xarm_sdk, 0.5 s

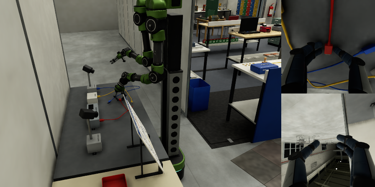R 344 -594 231, 76 -31 -57, 38 93 -1, 45, tips 0 -32 146, 12 31 147, -12 30 147. L 344 -74 17, 1 -15 -99, 100 8 0, 28, tips 0 23 145, 12 -22 145, -12 -23 147. Base. Camera 511 1711 899, -18 -89 -42, -98 21 -3
right.set_servo_cartesian([344.0, -593.8, 231.0, -179.4, 55.3, 158.2])
right.set_gripper_position(303)
right.move_thumb(0.0, -31.6, 145.9)
right.move_index(11.5, 30.5, 146.9)
right.move_middle(-11.5, 30.5, 146.7)
left.set_servo_cartesian([343.6, -74.1, 17.2, -179.7, 8.8, 94.8])
left.set_gripper_position(190)
left.move_thumb(0.0, 22.8, 145.1)
left.move_index(11.5, -22.0, 145.2)
left.move_middle(-11.5, -23.0, 146.8)
base.move(0.0, 0.0, 0.0)

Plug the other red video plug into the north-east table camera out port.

right.set_servo_cartesian([344.7, -593.5, 231.5, -179.4, 55.2, 158.2])
right.set_gripper_position(304)
right.move_thumb(0.0, -31.4, 145.9)
right.move_index(11.5, 30.3, 146.9)
right.move_middle(-11.5, 31.1, 146.8)
left.set_servo_cartesian([343.5, -72.7, 11.6, -179.9, 8.8, 94.8])
left.set_gripper_position(38)
left.move_thumb(0.0, 14.1, 146.0)
left.move_index(11.5, -18.9, 146.5)
left.move_middle(-11.5, -11.8, 146.9)
base.move(0.1, 0.0, 0.0)
